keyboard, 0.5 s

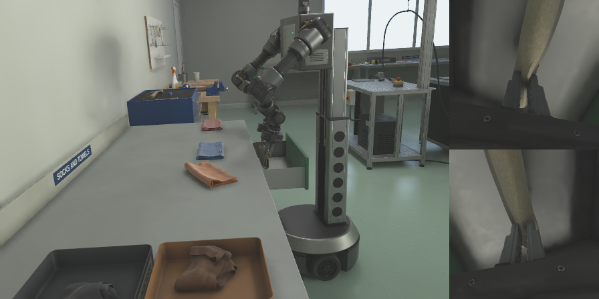R 200 585 2137, -25 97 -5, -97 -25 -4, 9. L 205 586 1962, -25 97 4, 97 25 3, 11. Base. Camera 1321, -1 27 96, 100 5 0

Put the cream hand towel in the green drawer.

R> a5 f33 i1 x4 L> a4 f33 k1 x5
